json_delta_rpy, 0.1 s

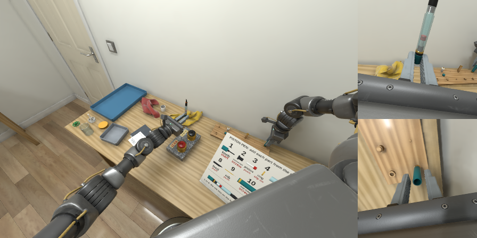R 355 -670 60, 0 0 -100, 63 -78 0, 28. L 598 -237 194, 43 -90 0, -90 -43 0, 12. Base. Head -20 48. Camera 124 -27 747, 63 -23 -74, -34 -94 0

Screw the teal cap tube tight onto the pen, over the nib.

{"right": {"position": {"x": 0.2, "y": -0.2, "z": -0.5}, "grip": 0.00}, "left": {"grip": 0.00}}
